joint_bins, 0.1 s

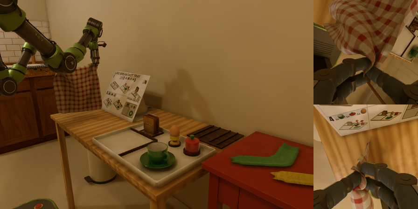R joints -28 43 87 31 -101 140, 603 115 1096, 2 0 -100, -15 -99 0, 0, tips 0 -11 144, 12 1 146, -12 1 145. L joints 29 0 141 87 -110 149, 370 183 1093, 6 -55 -83, 39 -75 53, 0, tips 0 9 144, 12 -4 146, -12 -2 146. Torso joints 633. Base. Camera -33 -1179 1201, 64 72 -27, 74 -67 -2

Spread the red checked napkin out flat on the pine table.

122 136 112 125 136 129 0 128 128 128 128 128 128 128 128 128 139 129 128 131 127 127 0 128 128 128 128 128 128 128 128 128 128 128 128 128
